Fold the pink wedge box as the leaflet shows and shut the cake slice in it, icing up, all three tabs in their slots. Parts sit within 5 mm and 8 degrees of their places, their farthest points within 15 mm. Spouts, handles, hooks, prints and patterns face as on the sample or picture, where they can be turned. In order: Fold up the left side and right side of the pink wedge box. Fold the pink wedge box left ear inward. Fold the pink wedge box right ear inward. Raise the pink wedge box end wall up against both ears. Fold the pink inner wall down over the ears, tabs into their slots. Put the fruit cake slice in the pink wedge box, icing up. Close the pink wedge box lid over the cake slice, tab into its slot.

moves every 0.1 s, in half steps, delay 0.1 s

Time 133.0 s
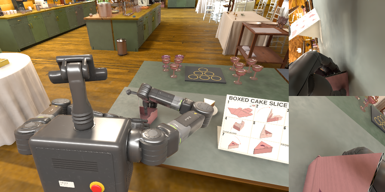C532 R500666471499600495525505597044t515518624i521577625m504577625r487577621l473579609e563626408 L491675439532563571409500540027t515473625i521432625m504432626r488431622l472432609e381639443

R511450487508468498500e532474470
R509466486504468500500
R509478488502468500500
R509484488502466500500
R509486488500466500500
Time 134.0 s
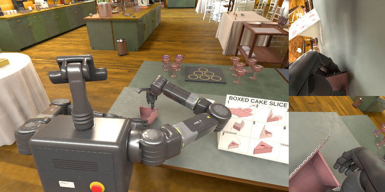C532 R505654465500600500472500596044t515518624i521577625m504577625r487577621l473579609e573622395 L491675439532563571409500540027t515474625i521432625m504432626r488431622l472432609e381639443

R500496496
hold
hold
hold
R520490497500504500500t500495500i500504500m500504500r500504500l500505500
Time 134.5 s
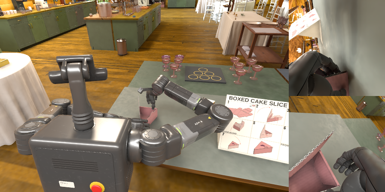C532 R505653465500600500469500595044t515518624i521577625m504577625r487577621l473579609e574621394 L491675439532563571409500540027t515473625i521432625m504432626r488431622l472432609e381639443

R544482496500512500500t500490500i500509500m500510500r500510500l500510500 Lt500499500m500501500
R574476500500520500500t500485500i500514500m500514500r500515500l500510499 Lt500501500i500499500m500499500r500499500l500499500
R592474509498524500500t500483500i500516500m500516500r500516500l500510497 Lt500502500i500498500m500498500r500498500l500498500
R601478521498524502500t500483500i500514501m500517500r500515500l500512496e520486461 Lt500503500i500497500m500497500r500497500l500497500
R599486529500524500500t500486499i500514499m500515500r500513500l500511495e513488471 Lt500503500i500497500m500497500r500497500l500497500
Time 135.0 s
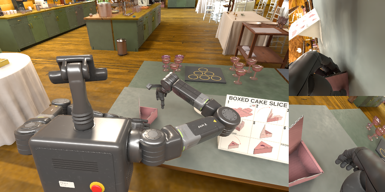C532 R525649467499600499485501599087t515496624i521598626m504597626r487598622l473595607e579619385 L491675439532563571409500540031t515475625i521430625m504430626r487429622l472430609e381639443

R598490533500524500500r500509500l500507497 Lt500507500i500493500m500494500r500494500l500492500
R598490535500526500500l499504498 Lt500508499i500493500m500493499r500493500l500491500
R598492535500526500500l499503499 Li500496500m500495499
R598490537500526500500t500499500 Lt500503500r500498499
R598490537500524500500
